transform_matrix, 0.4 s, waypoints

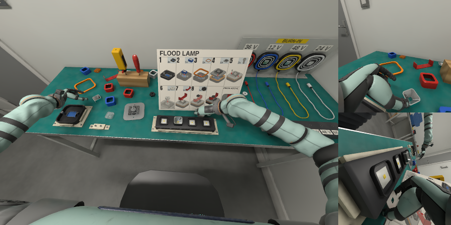R 485 -134 15, 44 2 -90, -3 100 0, 23, tips 13 14 105, 12 63 105, 6 36 62. L 527 509 69, 50 -49 -72, -70 -72 0, 34, tips 13 -8 105, 13 -71 106, 5 -37 63. Base. Camera 146 7 533, 54 5 -84, 7 -100 -1
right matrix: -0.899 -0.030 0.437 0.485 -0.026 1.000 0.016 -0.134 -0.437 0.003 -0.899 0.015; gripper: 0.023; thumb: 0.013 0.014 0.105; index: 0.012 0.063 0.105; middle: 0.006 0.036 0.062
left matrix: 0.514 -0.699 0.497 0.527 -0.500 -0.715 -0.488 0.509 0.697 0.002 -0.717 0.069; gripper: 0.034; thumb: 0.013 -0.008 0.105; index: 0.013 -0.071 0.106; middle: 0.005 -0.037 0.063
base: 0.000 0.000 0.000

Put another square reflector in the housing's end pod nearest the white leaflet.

right matrix: -0.918 0.006 0.396 0.475 0.022 0.999 0.037 -0.136 -0.395 0.042 -0.918 0.066; gripper: 0.007; thumb: 0.014 0.030 0.101; index: 0.014 0.049 0.102; middle: 0.006 0.037 0.058
left matrix: 0.514 -0.699 0.497 0.526 -0.500 -0.715 -0.488 0.509 0.697 0.002 -0.718 0.069
